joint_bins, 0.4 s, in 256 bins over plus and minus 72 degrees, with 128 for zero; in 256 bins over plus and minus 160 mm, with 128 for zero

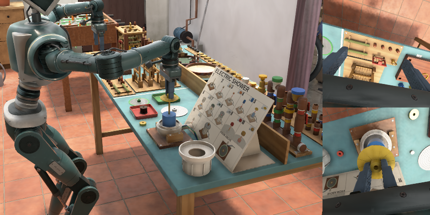R joints 104 64 -100 91 -84 92 -151, 477 -377 199, 0 0 -100, 3 100 0, 21. L joints 109 70 -91 122 -75 101 -127, 360 294 253, 0 0 -100, 0 100 0, 110. Torso joints 383. Base. Camera -124 -1718 791, 35 84 -41, 92 -39 0

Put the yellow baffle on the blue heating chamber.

116 128 125 129 122 115 129 0 128 128 128 128 128 128 128 255 128 128 128 128
